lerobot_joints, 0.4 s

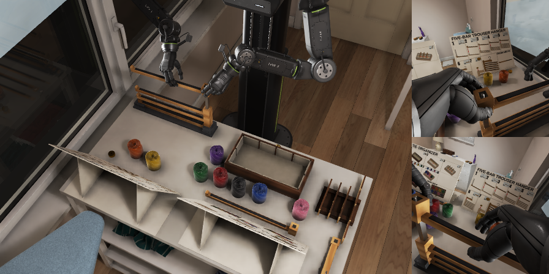R joints 55 70 -96 133 7 -44 105, 404 -160 243, 7 42 -91, 100 -2 7, 33, tips 12 16 105, 19 62 105, 6 63 105, -8 35 53, -18 33 48. L joints 19 28 -56 125 9 -66 80, 405 -32 252, 1 -57 -82, -100 -1 -1, 23, tips 13 -20 104, 19 -56 105, 5 -56 105, -8 -34 48, -18 -34 44. Torso joints 938. Base. Camera 1419 540 1463, -53 -31 -79, -46 89 -4
{"right_j1.pos": 55.0, "right_j2.pos": 69.8, "right_j3.pos": -95.7, "right_j4.pos": 133.0, "right_j5.pos": 6.6, "right_j6.pos": -44.3, "right_j7.pos": 105.1, "right_grip.pos": 41, "right_thumb_x.pos": 12.0, "right_thumb_y.pos": 16.1, "right_thumb_z.pos": 104.5, "right_index_x.pos": 19.4, "right_index_y.pos": 61.7, "right_index_z.pos": 105.4, "right_middle_x.pos": 5.6, "right_middle_y.pos": 62.5, "right_middle_z.pos": 105.1, "right_ring_x.pos": -8.3, "right_ring_y.pos": 34.5, "right_ring_z.pos": 52.8, "right_little_x.pos": -18.3, "right_little_y.pos": 33.1, "right_little_z.pos": 48.4, "left_j1.pos": 19.0, "left_j2.pos": 27.9, "left_j3.pos": -55.7, "left_j4.pos": 124.9, "left_j5.pos": 8.7, "left_j6.pos": -65.9, "left_j7.pos": 80.0, "left_grip.pos": 29, "left_thumb_x.pos": 13.1, "left_thumb_y.pos": -20.5, "left_thumb_z.pos": 104.4, "left_index_x.pos": 19.4, "left_index_y.pos": -56.4, "left_index_z.pos": 105.5, "left_middle_x.pos": 4.8, "left_middle_y.pos": -55.9, "left_middle_z.pos": 105.3, "left_ring_x.pos": -8.2, "left_ring_y.pos": -34.4, "left_ring_z.pos": 47.8, "left_little_x.pos": -18.2, "left_little_y.pos": -34.2, "left_little_z.pos": 43.5, "t1.pos": 938.1, "forward.pos": 0.0, "left.pos": 0.0, "turn_left.pos": 0.0}

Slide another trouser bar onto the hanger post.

{"right_j1.pos": 62.7, "right_j2.pos": 69.5, "right_j3.pos": -94.1, "right_j4.pos": 133.1, "right_j5.pos": 19.1, "right_j6.pos": -46.0, "right_j7.pos": 98.4, "right_grip.pos": 41, "right_thumb_x.pos": 12.1, "right_thumb_y.pos": 16.0, "right_thumb_z.pos": 104.5, "right_index_x.pos": 19.4, "right_index_y.pos": 61.0, "right_index_z.pos": 105.3, "right_middle_x.pos": 5.5, "right_middle_y.pos": 62.6, "right_middle_z.pos": 105.0, "right_ring_x.pos": -8.3, "right_ring_y.pos": 34.3, "right_ring_z.pos": 55.7, "right_little_x.pos": -17.9, "right_little_y.pos": 32.9, "right_little_z.pos": 49.6, "left_j1.pos": 16.1, "left_j2.pos": 28.3, "left_j3.pos": -58.0, "left_j4.pos": 117.6, "left_j5.pos": 4.6, "left_j6.pos": -56.7, "left_j7.pos": 81.3, "left_grip.pos": 10, "left_thumb_x.pos": 13.8, "left_thumb_y.pos": -37.7, "left_thumb_z.pos": 99.6, "left_index_x.pos": 18.6, "left_index_y.pos": -48.8, "left_index_z.pos": 103.5, "left_middle_x.pos": 4.5, "left_middle_y.pos": -47.3, "left_middle_z.pos": 102.1, "left_ring_x.pos": -8.3, "left_ring_y.pos": -34.5, "left_ring_z.pos": 47.6, "left_little_x.pos": -17.9, "left_little_y.pos": -34.2, "left_little_z.pos": 43.5, "t1.pos": 938.0, "forward.pos": 0.0, "left.pos": 0.1, "turn_left.pos": 0.0}
